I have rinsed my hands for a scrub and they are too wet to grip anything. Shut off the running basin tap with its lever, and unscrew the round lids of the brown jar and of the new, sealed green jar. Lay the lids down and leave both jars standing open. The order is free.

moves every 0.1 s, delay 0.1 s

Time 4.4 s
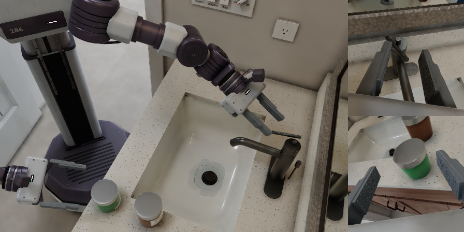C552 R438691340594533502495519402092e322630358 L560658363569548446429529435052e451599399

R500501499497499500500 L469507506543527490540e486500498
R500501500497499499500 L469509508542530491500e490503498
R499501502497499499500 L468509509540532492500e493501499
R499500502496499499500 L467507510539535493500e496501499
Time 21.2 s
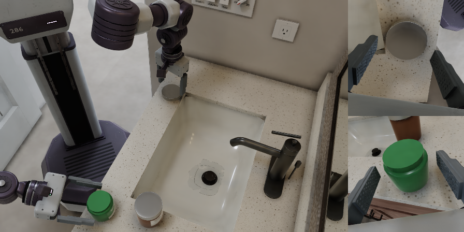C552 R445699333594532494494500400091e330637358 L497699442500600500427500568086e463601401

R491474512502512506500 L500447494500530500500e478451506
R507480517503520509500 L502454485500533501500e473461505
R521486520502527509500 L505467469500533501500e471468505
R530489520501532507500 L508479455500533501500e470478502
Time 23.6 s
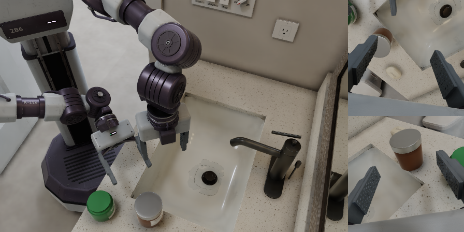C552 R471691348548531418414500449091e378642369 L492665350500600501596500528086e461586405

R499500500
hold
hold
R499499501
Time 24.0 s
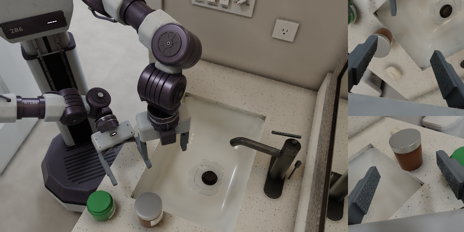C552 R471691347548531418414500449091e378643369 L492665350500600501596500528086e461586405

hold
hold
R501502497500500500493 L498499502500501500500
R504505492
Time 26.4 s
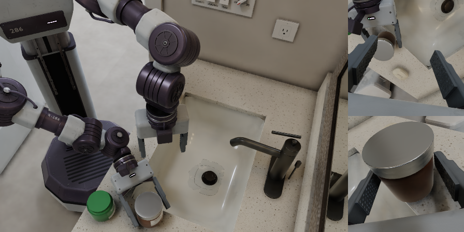C552 R484706325549530418414500449084e390650380 L491666351500600500599500516086e458586404

L498499503
hold
R498499500500500500460
R499499499500500500460
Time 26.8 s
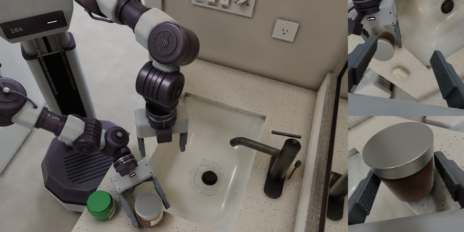C552 R484706325549530418414500449084e390650379 L491665351500600500599500516086e458586404

R499499499500500500460
R499499500500500500460
R499499501500500500460
R499499501500500500490
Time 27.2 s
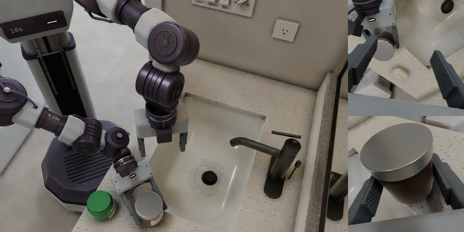C552 R485706324549530418414500449069e390650380 L491665351500600500599500516086e458586404

R499498502500500500490
R499493502500500500490
R500487505500499500500
R503478512500497500500
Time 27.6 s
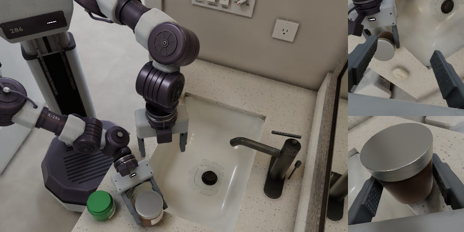C552 R485704325549531418414499448069e390648379 L491666351499600500599501516086e458586404

R507473522500495500500
R512469531500494500500
R515471536500493500500 L498502503
R516471538500492500500 L498507502
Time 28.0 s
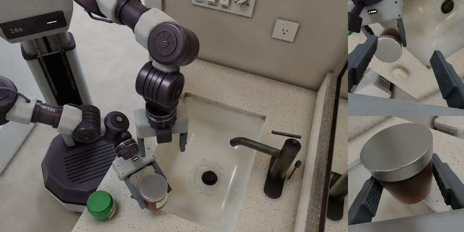C552 R490693336555531423419499441069e389642375 L491666351500600500599500516086e458586404

R514474535500492499500 L499513502
R510480526500494499500 L499518501
R506487516500496499500 L498520502
R502493507 L498516501
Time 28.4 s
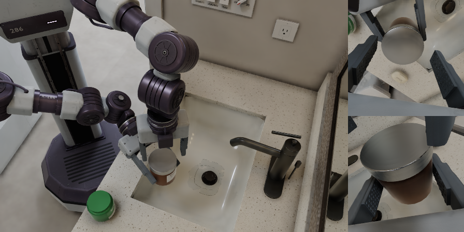C552 R495686347562531428424500434069e389638374 L492673351499600500599501516086e457590402

L499510502
hold
hold
hold
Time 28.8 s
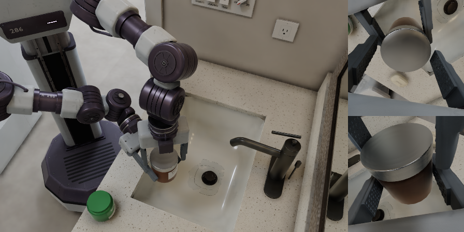C552 R495685347563531429425500434069e389638374 L492675351499600500599500516086e457592402

L497499502
L497499502500500499460
L498500502500500499460
L498501502499500500460
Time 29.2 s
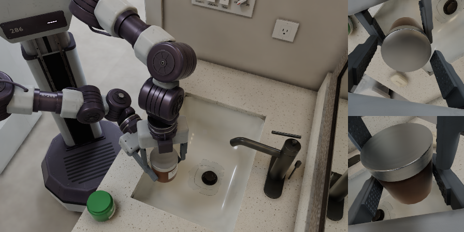C552 R495685347563531428425500434069e389638374 L492675351500600500599500516080e456592401

L498501502499500500460
L498500502500500500490
L497499502500500499490
L497500502500500500490
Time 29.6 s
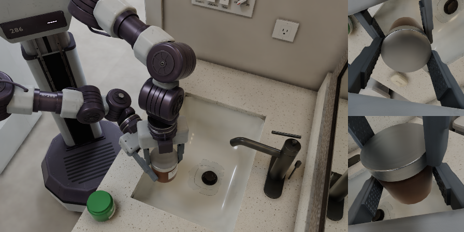C552 R495685347563531429425500434069e389638374 L492676351500600499599500516070e456592401

R498498501 L497499502500496500500
L498499502500490500500
R499498501499501500500 L498499502500479500500
L498499502500467500500e505494504
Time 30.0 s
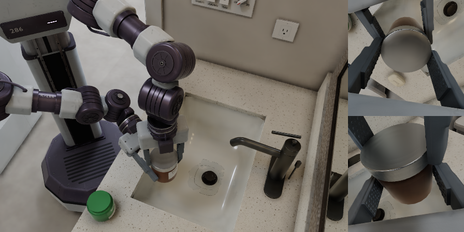C552 R495685347564531429426500433069e389638374 L492676351500600500596500529070e456591401

L497499502500455500500
L497499502500446500500e505499502
L497499502500443500500e506505500
L497500502500442500500e506507499
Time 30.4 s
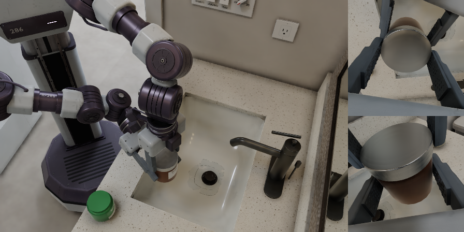C552 R495685347563531428425500434069e390638374 L492676351501600500554500584070e456589402

L497500502499442501500e506507499
L497499502499442501500
L497499502500443500500e506502501
L497498502500442500500e506502501
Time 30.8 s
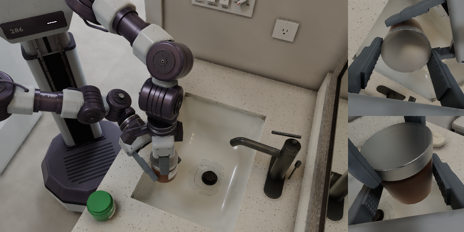C552 R495685347563530428425500434069e390638375 L492676351501600500474500597070e456589402

L497499501499442500500e506506499
L497499501499442500500
L497499501499442500500e506503500
L497499502499442500500e507506499
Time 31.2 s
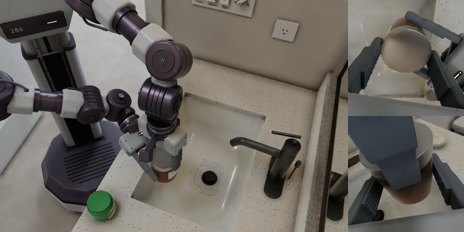C552 R495685347563530428425500434069e390638375 L492675351501600500411501546070e455588402

L498499502499442500500
L498499501499441500500e506504500
L497499501500442500500
L497499501500442500500e507505500
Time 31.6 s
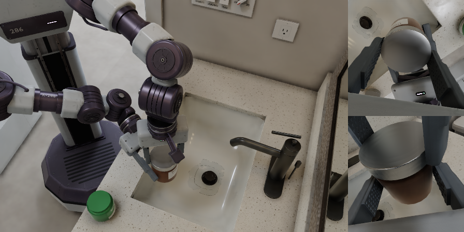C552 R495685347563530428425500434069e390638375 L492675351501600500406501465070e456588402

L497499502499442500500e505505499
L497499502499443500500e505506499
L497499502500442500500
L498499501500442500500e507503501
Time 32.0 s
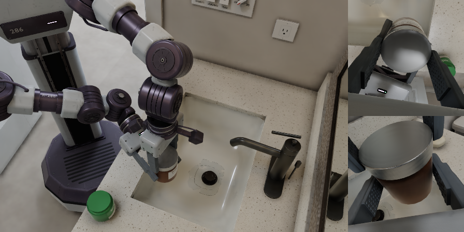C552 R495685347563530428425500434069e390638375 L492675351501600500462500408070e456588402

L498499501499441500500e506506499
L498499501499442500500
L497499502499448500500e505499501
L497498502500456500500
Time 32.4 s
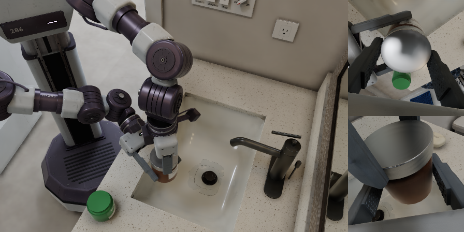C552 R495685347563530428425500434069e390638375 L492675351500600500541500409070e456587403

L497498502500468500500
R498498501 L498496501500477500500
L498493501499486500500
L498489501
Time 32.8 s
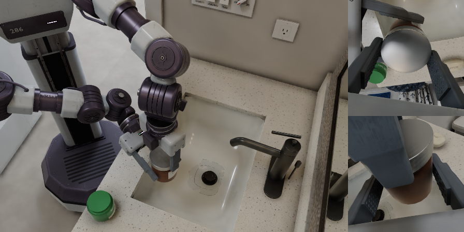C552 R495685347563531428425500434069e390638375 L492674351501600500570499429070e456585404

L498490502
hold
L498499502
hold
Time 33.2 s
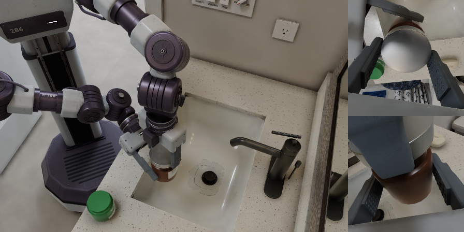C552 R495685347563531428425500434069e390638375 L492672351501600499571499430070e456583404

hold
hold
hold
L498499501
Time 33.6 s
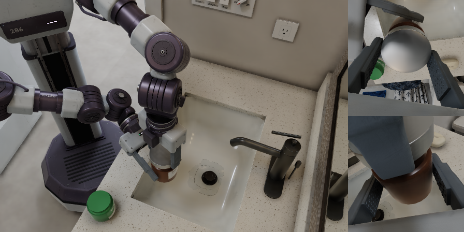C552 R495685347563531428425500434069e390638375 L492672351501600499571499430070e456583404

hold
L499499501
hold
hold
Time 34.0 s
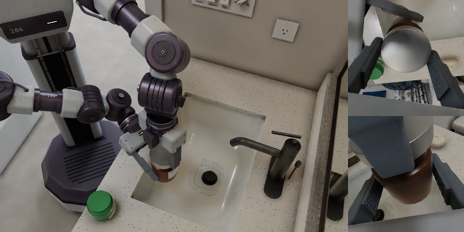C552 R495685347563531428425500434069e390638375 L492672351501600499571499430070e456584404

L498493502500505500500
R498499500 L498488503500512500500
R496501496500501500500 L500485508500521500500
R493505490500503500500 L501489516501529500500
